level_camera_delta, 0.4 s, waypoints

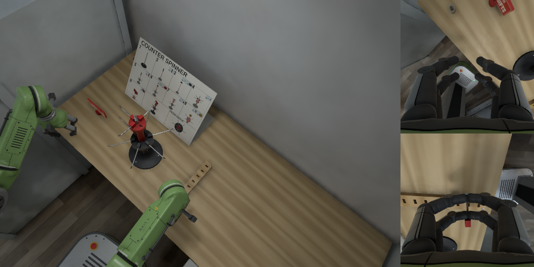R -8 1044 160, 3 100 -2, -58 0 -82, 0, tips 18 -7 129, 18 7 130, -18 7 130, -18 -7 130. L -446 950 444, -1 100 9, 99 0 12, 31, tips 18 24 147, 18 -23 147, -18 -24 147, -18 24 147. Base. Camera 1938, 7 90 43, 100 -8 0

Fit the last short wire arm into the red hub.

R479438549501500499501t500509493i500485489m500484489r500516489 L500500500500500500499t500499500i500500499m500501500r500500500 B501501500
